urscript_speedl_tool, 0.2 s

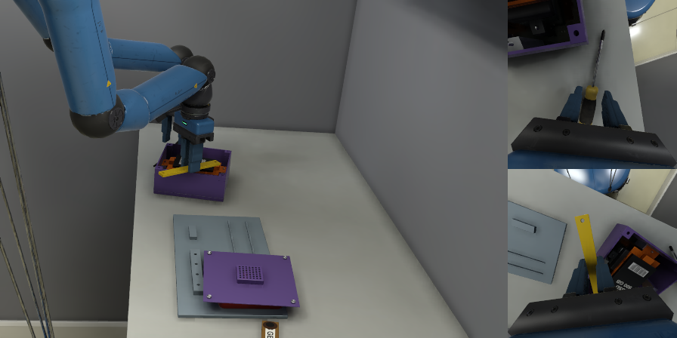R -79 637 1457, 0 100 0, -64 0 77, 19. L -144 686 1731, 0 100 0, -92 0 38, 38. Base. Camera 735, 4 40 92, 99 -11 0

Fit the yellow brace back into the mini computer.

speedl(in_tool([-0.084, 0.082, 0.002, 0.00, 0.02, -1.57]), a=5) # right
rq_move(255) # right
speedl(in_tool([0.000, 0.000, 0.000, 0.00, 0.00, 0.00]), a=5) # left
rq_move(153) # left
set_base([0.000, 0.000, 0.00])
